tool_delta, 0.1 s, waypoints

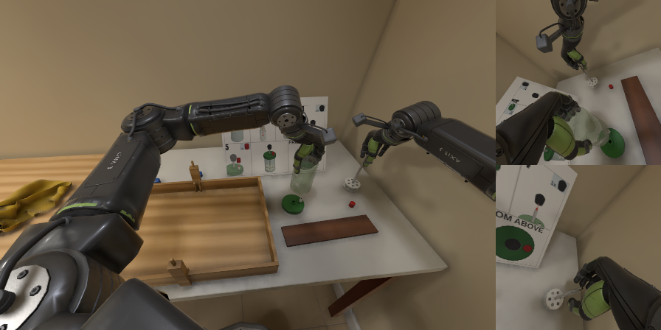R 395 382 471, 1 100 0, 36 0 93, 30, tips 15 24 124, 21 69 125, 4 70 125, -12 70 122, -28 72 109. L 170 348 401, 0 100 -1, -82 0 -57, 58, tips 15 -12 124, 21 -85 125, 4 -85 125, -12 -78 122, -28 -80 109. Base. Head 28 41. Camera 524, 0 66 75, 100 0 0

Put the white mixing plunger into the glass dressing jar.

R500500500500500501499i500500500m500500500r500500500l500500500 L553460522500500521485t502468493i499521497m500513498r500500500l500500500 B499500500 E499500
